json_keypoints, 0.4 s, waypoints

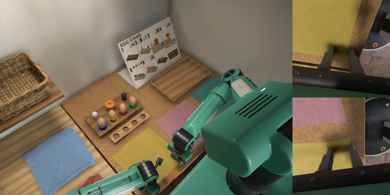R 300 -160 13, 0 -1 -100, -100 0 0, 35. L 300 48 13, -1 0 -100, -100 0 1, 34. Base. Camera 90 266 1070, 44 -43 -79, -69 -72 1
{"right": {"points": [299.5, -159.6, 133.4, 327.3, -160.3, 13.5, 272.5, -160.3, 13.3]}, "left": {"points": [301.1, 48.1, 133.5, 273.3, 48.1, 13.7, 327.2, 47.8, 13.3]}, "base": [0.0, 0.0, 0.000]}

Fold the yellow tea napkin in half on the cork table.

{"right": {"points": [299.5, -159.2, 129.7, 327.2, -159.9, 9.8, 272.4, -159.9, 9.6]}, "left": {"points": [302.7, 48.4, 127.8, 274.7, 48.5, 8.0, 328.6, 48.2, 7.5]}}
